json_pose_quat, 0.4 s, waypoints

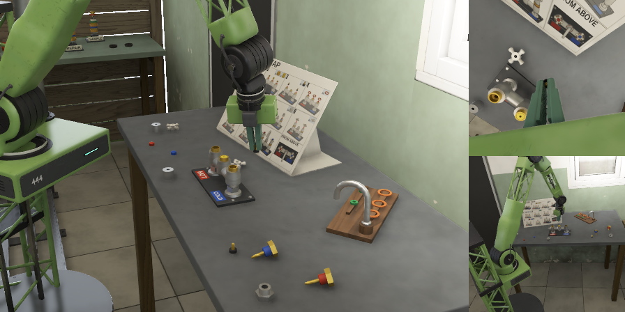R 674 176 77, 1 21 -98, 96 27 7, 5. Base. Camera 1212 -977 616, -42 81 -40, 89 46 0
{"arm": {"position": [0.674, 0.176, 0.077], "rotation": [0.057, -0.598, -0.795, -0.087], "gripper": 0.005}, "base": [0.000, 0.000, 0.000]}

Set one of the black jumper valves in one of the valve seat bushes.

{"arm": {"position": [0.599, 0.153, 0.102], "rotation": [0.052, -0.597, -0.795, -0.097], "gripper": 0.000}}
